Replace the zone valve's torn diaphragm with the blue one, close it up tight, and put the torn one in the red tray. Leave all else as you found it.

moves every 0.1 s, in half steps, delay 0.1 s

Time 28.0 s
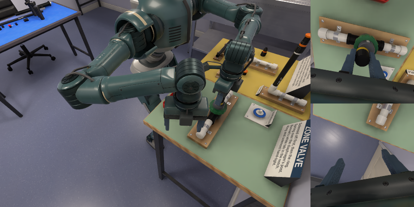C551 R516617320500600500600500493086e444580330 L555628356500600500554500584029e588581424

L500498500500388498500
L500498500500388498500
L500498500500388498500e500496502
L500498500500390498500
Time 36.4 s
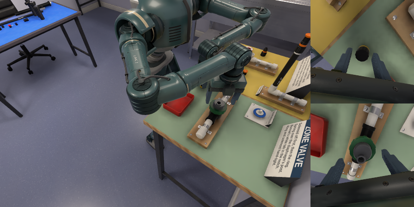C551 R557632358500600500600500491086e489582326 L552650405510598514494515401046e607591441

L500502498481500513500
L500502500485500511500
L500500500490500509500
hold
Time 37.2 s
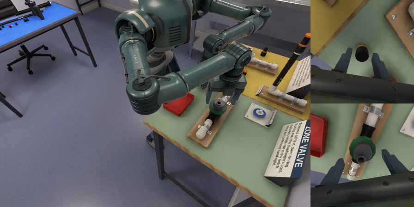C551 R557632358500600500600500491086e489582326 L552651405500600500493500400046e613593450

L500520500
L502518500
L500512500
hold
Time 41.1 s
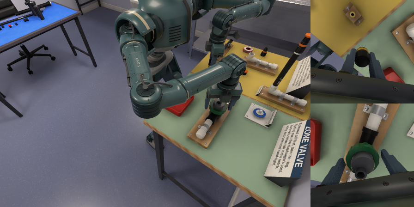C551 R557642359500600500600500490078e490587326 L561634418500600500493500400029e620585465

R500500500500500500460
R498500500500500500460 L500500500
R498500500500500500490
R498500500500500500490
R498500500500500500490
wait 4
R498498500500454500500
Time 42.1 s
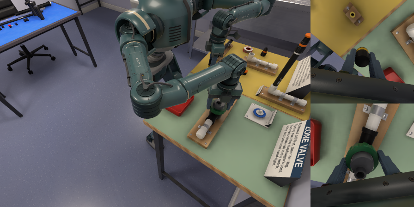C551 R557642359500600500600500490067e490587326 L561634418500600500493500400029e621585465

R498498500500408500500
R498498500500388500500
R498498500500386500500
R498498500498388500500e500494500
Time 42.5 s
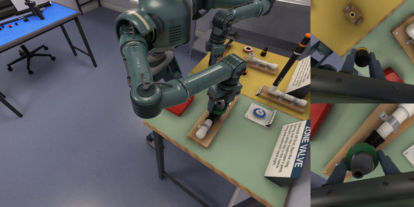C551 R557642359500600501591499542067e490587326 L561634418500600500493500400029e620585465

R498498500498388500500
R498498500498386500500
R496498500498386502500
R496498500498388500500
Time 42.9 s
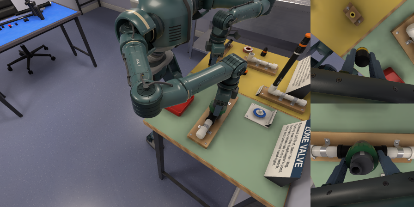C551 R557642359500600501530499595067e490586326 L561634418500600500493500400029e620584465

R496498498498388500500e500492500
R496498498498388500500
R498498498498388500500
R498498498498386500500
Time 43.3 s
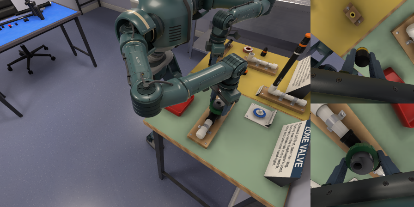C551 R557642360500600501450499586067e490586326 L561634418500600500493500400029e621585465

R498498498498386500500
R498498498498388500500
R498498498498388500500e496490498
R498498498498388500500
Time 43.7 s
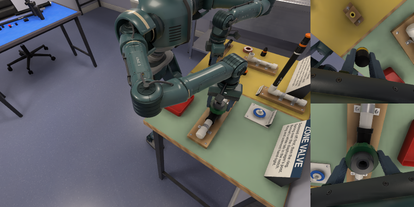C551 R557642360500600501402499521067e490586326 L561634418500600500493500400029e620584465

R498498498498388500500
R498498498498388498500
R498498498498390498500
R498498498500410498500
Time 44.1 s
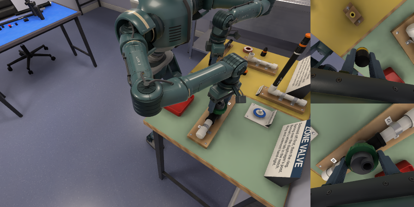C551 R557642360499600500418500442068e490585326 L561634418500600500493500400029e620585465

R500498498500436500510
R500498498500464500500
hold
R500500500
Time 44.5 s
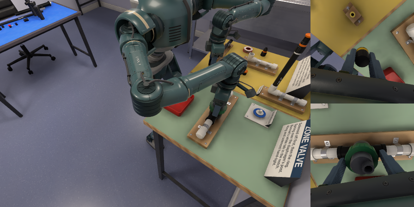C551 R557642359500600500456499410077e490585326 L561634418500600500493500400029e620585465

R500500500500508498500
R500500500500546498500e500492500
R500500500500586500500
R500500500500606500500
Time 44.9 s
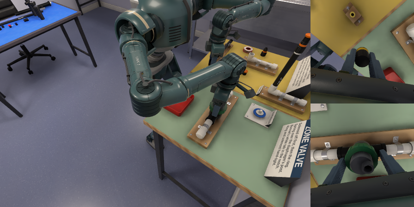C551 R557642359500600500444500417078e490584326 L561634418500600500493500400029e620585465

R500500500500612500500
R500500500500612500500
R500500500500610500500
R500500500500610498500
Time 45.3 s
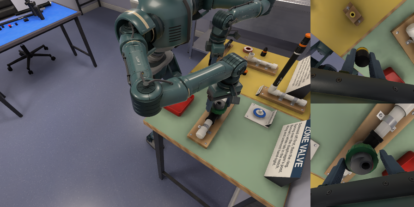C551 R557642359500600500401500483078e490585326 L561634418500600500493500400029e620585465

R500500500500612498500e500496500
R500500500500612500500 Le500492500
R500500502500610500500
R500500502500610500500
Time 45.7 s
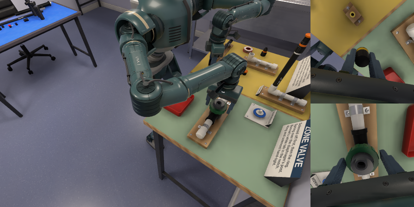C551 R557642359500600500421500562078e490585326 L561634418500600500493500400029e620584465

R500500500500612498500
R500500500500612498500
R500500500500610500500
R500500500500610500500
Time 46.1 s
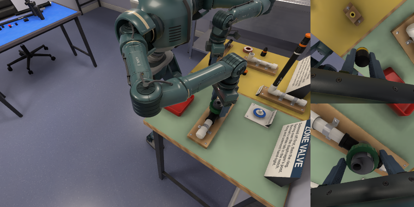C551 R557642359500600500492500600078e490586326 L561634418500600500493500400029e621584465

R500500500500612500500
R500500500500612500500e496496498
R500500500500610500500
R500500500500610500500
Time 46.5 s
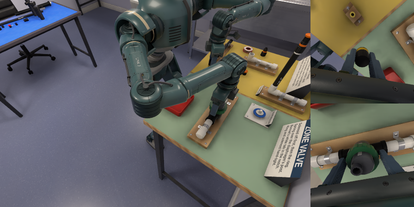C551 R557642359500600500568500573078e490586326 L561634418500600500493500400029e621584465

R500500500500608500500
R500500500500588500500
R500500500500564500500
R500500500500534500500
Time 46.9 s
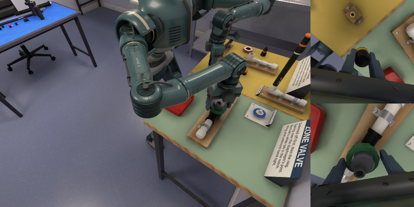C551 R557642359500600500600500506078e490587326 L561634418500600500493500400029e621584465

R500500500500512500500
hold
R500500500500500500460
R500500500500498500460
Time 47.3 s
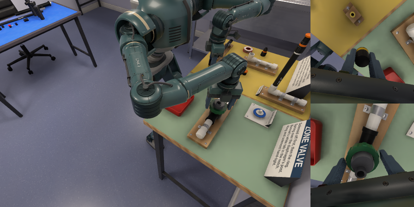C551 R557642359500600500599500490078e490587326 L561634418500600500493500400029e621584465

R500500500500498500460
R498500500500500500490
R498500500500492500490
R498500500500454500490
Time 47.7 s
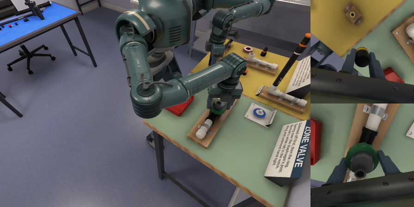C551 R557642359500600500600500490067e490587326 L561634418500600500493500400029e621584465

R498500500500412500500e500490500
R498500500500392500500
R498500500500388500500
R498500500500388500500
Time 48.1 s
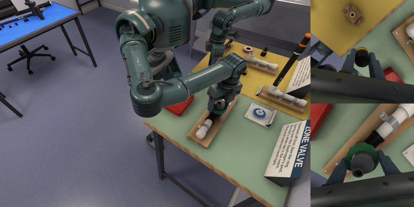C551 R557642359500600500591500542067e490586326 L561634418500600500493500400029e621584465

R498500500500388500500
R498500500500386500500
R498500500500386500500
R498500500500388500500
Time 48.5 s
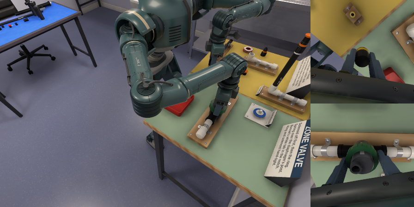C551 R557642359500600500530500595067e490586326 L561634418500600500493500400029e621584465

R498500498498388500500e500494500
R498500498498388500500
R498500498498386500500
R498500498498388500500
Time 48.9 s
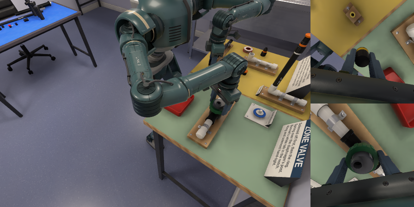C551 R557641360500600500450500586067e490585326 L561634418500600500493500400029e621584465

R498500498498388500500
R498500498498388500500
R498500498498386500500e500494500
R498500498498386500500
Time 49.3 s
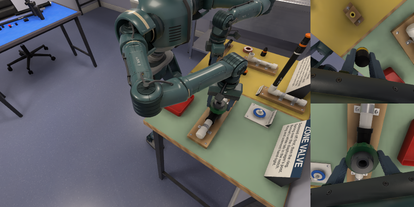C551 R557641360500600500402500521067e490586326 L561634418500600500493500400029e621584465

R498500498498388500500
R498500498498388500500
R498500498498392500500
R498500498500410500500
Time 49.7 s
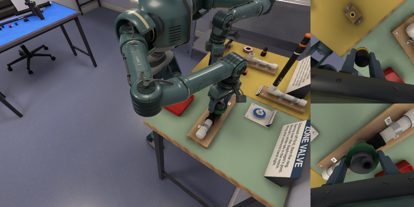C551 R557641360500600500419500442067e490585326 L561634418500600500493500400029e621584465

R498500498500434500510e500492500
R500500498498464500500
hold
hold
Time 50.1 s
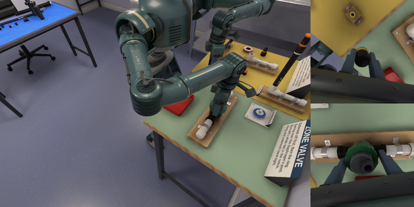C551 R557641359500600500456500410077e490584326 L561634418500600500493500400029e621584465

hold
hold
R500500500502546500500
R500500500502592498500
R500500500500610500500
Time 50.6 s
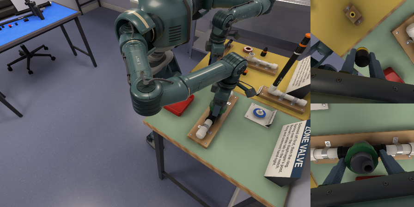C551 R557641359500600500445500416077e490584326 L561634418500600500493500400029e621584465

R500500500500610500500
R500500500500610500500
R498500500500612500500e500496500
R498500500500612500500
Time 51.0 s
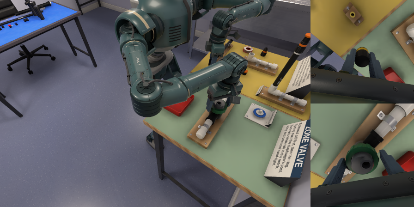C551 R557641359500600500401500483077e490585326 L561634418500600500493500400029e621584465

R500500500500610500500
R500500500500610500500
R500500500500612500500
R500500500500612500500
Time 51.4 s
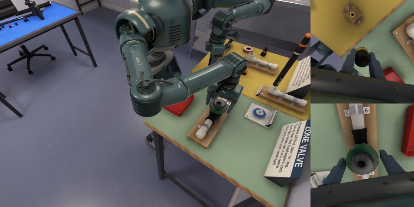C551 R557641359500600500421500561077e490585326 L561634418500600500493500400029e621583465

R500500500500610500500e500498500
R500500500500610498500
R500500500498612498500
R500500500500612500500
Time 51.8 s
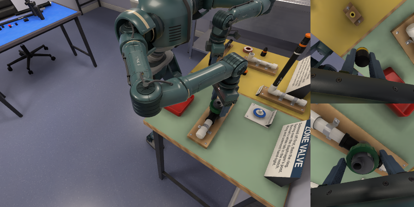C551 R557641359500600500492500600077e490585326 L561634418500600500493500400029e621583465

R500500500500610500500e502496500
R500500500500610500500
R500500500500612500500
R500500500500612500500
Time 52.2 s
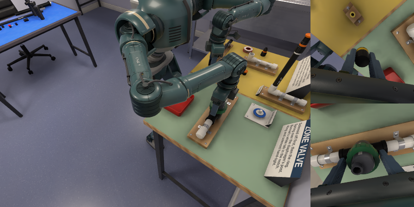C551 R557641359500600500568500573077e490585326 L561634418500600500493500400029e621584465

R500500500500608500500
R500500500500588500500
R500500500500562500500
R500500500500534500500
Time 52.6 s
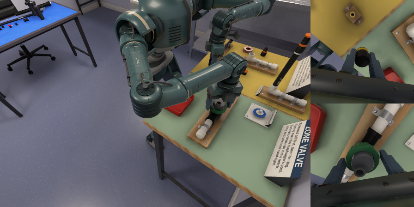C551 R557641359500600500600500505077e490586326 L561634418500600500493500400029e621584465

hold
hold
R500500500500500500460
R500500500500500500460
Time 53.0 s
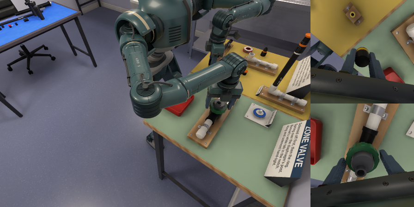C551 R557641359500600500600500490077e490587326 L561634418500600500493500400029e621584465

R500500500500500500460
R498500502500500500490
R498500502500492500490
R498500502500452500490e500492500
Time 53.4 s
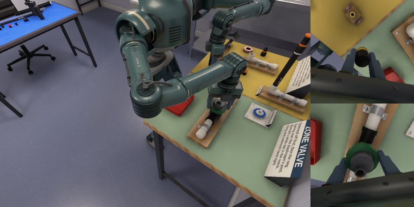C551 R557641359500600500599500490067e490587326 L561634418500600500493500400029e621584465

R498500502500412500500
R498498502500392500500
R498498502500388500500
R498498500500386502500
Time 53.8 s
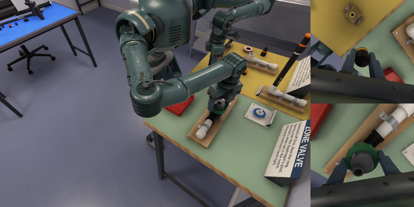C551 R557641359500600500591500542067e490586326 L561634418500600500493500400029e621584465

R496498500500386502500
R496498500500388500500
R496498500500388502500e502490500
R496496500498386502500
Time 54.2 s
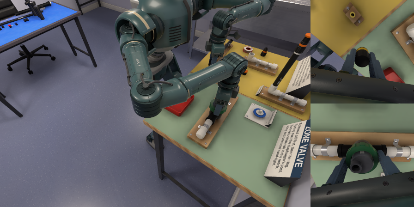C551 R558641359500600500530499595067e490586326 L561634418500600500493500400029e621584465

R496496500498386500500
R496496498498388502500
R496496498498388502500
R496496498498386500500
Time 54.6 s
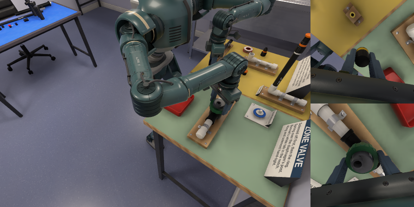C551 R558641360500600501450499587067e490585326 L561634418500600500493500400029e621584465

R496496498498386500500
R496496498498388500500e500490500
R498494496498388500500
R498494496498388500500
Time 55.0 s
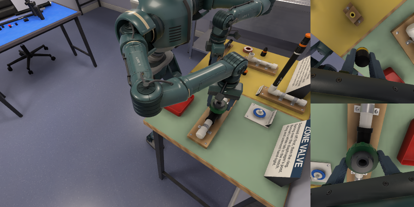C551 R557641360500600501402500521067e490585326 L561634418500600500493500400029e621584465

R498494496498388500500
R498494496498386500500
R498494496498390500500
R500494496498410500500
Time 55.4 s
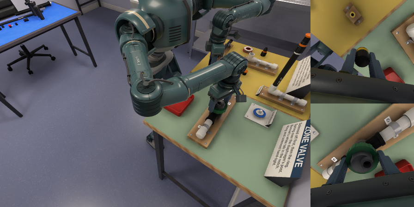C551 R557641360500600500419500442067e490585326 L561634418500600500493500400029e621584465

R500494498500436500500
R500498498500466500500
R500500500500488500500
hold
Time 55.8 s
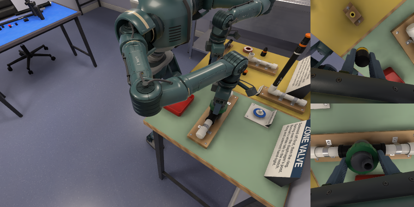C551 R557640359500600500456500410067e490585326 L561634418500600500493500400029e621584465

hold
R500490500
R500476500
R500456500e498472500
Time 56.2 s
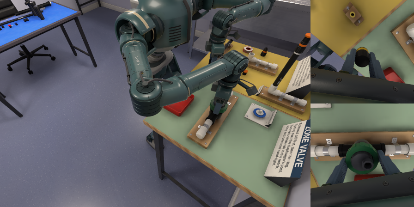C551 R557639359500600500457500410067e490584326 L561634418500600500493500400029e621584465

R500440498
R500440490
R501452476500502500500
R500474452500504500500
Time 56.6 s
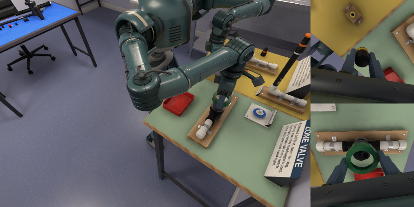C551 R557627358500600500457500410067e490578326 L561634418500600500493500400029e621584465

R499496430500506500500
R500518414500506500500
R500532410500506500500
R500544410498506500500
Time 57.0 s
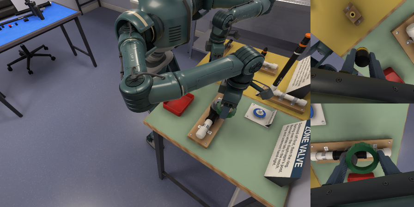C551 R557627342500600501453500412067e485579325 L561634418500600500493500400029e621584465

R500552414498508500500
R502560422498508498500
R501568430500506498500
R501576442500506500500
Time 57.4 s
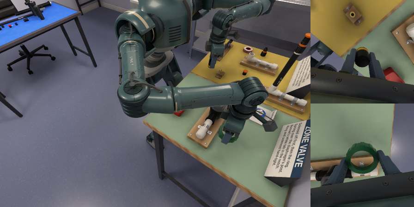C551 R558639324500600500448500414067e482584325 L561634418500600500493500400029e621584465

R500578454498506500500
R501568474498504500500
R501552488
R500532498
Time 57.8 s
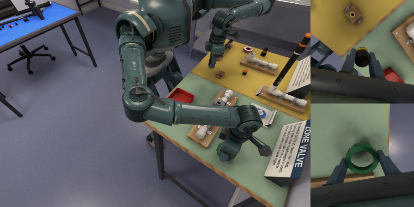C551 R558655316500600500445500416067e484590325 L561634418500600500493500400029e621584465

R500518500
hold
R500502500500502500518
hold
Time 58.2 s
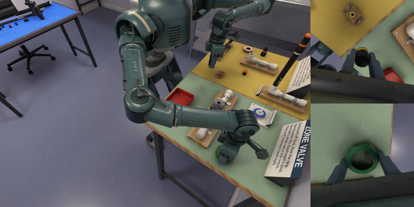C551 R558658316500600500445500416067e484592325 L561634418500600500493500400029e621584465

hold
hold
hold
hold
R500488502
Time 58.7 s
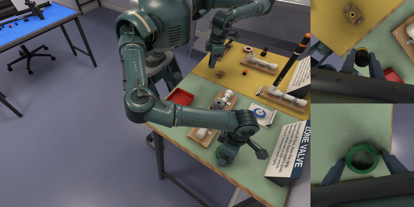C551 R558658316500600500444500417085e484592325 L561634418500600500493500400029e621584465

R500470502e498480498
R500444508
R499426520
R500416540
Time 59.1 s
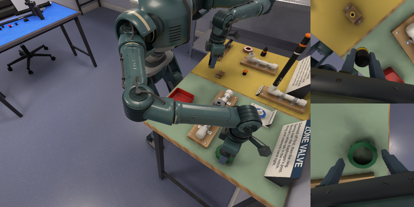C551 R558652317500600500444500417085e483589325 L561634418500600500493500400029e621584465

R501414560
R500424578
R500438588502500500474
R499452598
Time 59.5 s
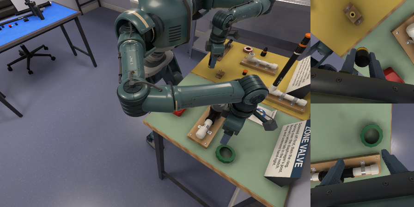C551 R558634329500600499444500417085e483582325 L561634418500600500493500400029e621584465

R499462602
R499476596
R498486586e526486505
R499496562
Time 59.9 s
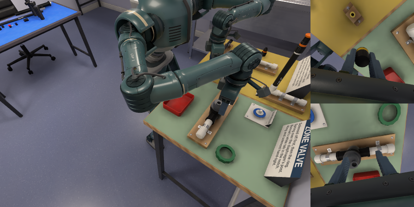C551 R557626350500600500445500417059e487579325 L561634418500600500493500400029e621584465

R500504538
R499506518
hold
hold
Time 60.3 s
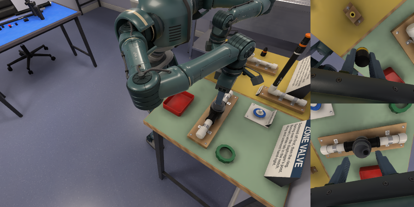C551 R557626359500600500444500417059e490578326 L561634418500600500493500400029e621583465

hold
R502508498
R502518500
R500534500
R500544500
